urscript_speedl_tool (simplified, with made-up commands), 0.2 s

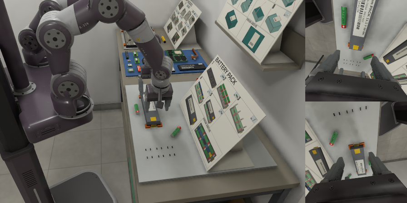R 40 636 787, -4 97 25, -98 0 -17, 70. L 24 633 877, 5 94 -34, 98 1 17, 88. Base. Camera 781, 2 61 79, 100 -4 0

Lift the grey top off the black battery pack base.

right: speedl(in_tool([0.023, -0.002, 0.095, 0.00, 0.00, 0.00]), a=5)
right: rq_move(65)
left: speedl(in_tool([0.031, 0.001, 0.091, 0.00, 0.00, 0.00]), a=5)
left: rq_move(16)
set_base([0.000, 0.000, 0.00])
